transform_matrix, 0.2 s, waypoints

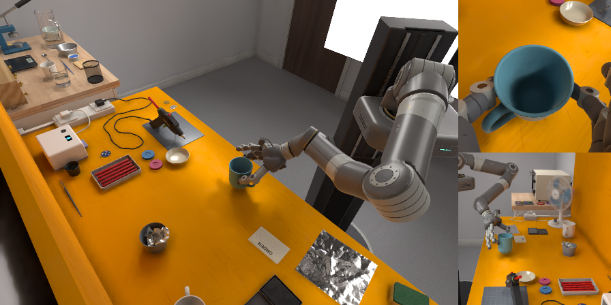R 47 -470 102, -3 -79 -62, -100 3 0, 82, tips 0 -55 176, 30 95 176, 0 50 178, -30 97 176. Camera 801 -514 889, -73 -1 -68, -6 100 5
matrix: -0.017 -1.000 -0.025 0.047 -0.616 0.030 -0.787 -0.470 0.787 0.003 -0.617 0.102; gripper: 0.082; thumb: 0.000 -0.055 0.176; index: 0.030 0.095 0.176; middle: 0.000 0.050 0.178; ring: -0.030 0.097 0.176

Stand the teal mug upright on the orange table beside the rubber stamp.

matrix: -0.017 -1.000 -0.026 0.047 -0.618 0.031 -0.786 -0.469 0.786 0.003 -0.618 0.103; gripper: 0.067; thumb: 0.000 -0.024 0.171; index: 0.030 0.095 0.177; middle: 0.000 0.003 0.165
